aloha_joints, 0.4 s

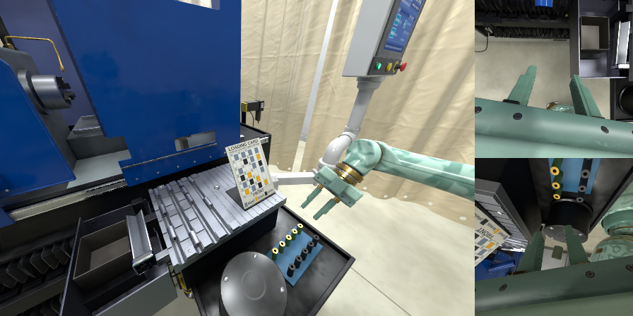R joints 110 90 -95 107 -77 89 -135, 450 -356 195, 5 66 -75, -85 -36 -37, 31. L joints 126 82 -59 135 152 -133 104, 410 338 378, 50 0 -87, 0 -100 0, 50. Torso joints 167. Base. Head -23 29. Camera 232 -35 543, 81 -34 -48, -39 -92 0
[2.194, 1.425, -1.025, 2.359, 2.652, -2.321, 1.809, 0.45, 1.926, 1.566, -1.655, 1.876, -1.341, 1.545, -2.350, 0.28, 0.167, 0.000, 0.000, 0.000, -0.399, 0.499]

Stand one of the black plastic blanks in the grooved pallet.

[2.194, 1.424, -1.026, 2.359, 2.652, -2.322, 1.811, 0.45, 1.717, 1.566, -1.811, 1.544, -0.964, 1.507, -2.481, 0.28, 0.167, 0.000, 0.000, 0.000, -0.399, 0.499]
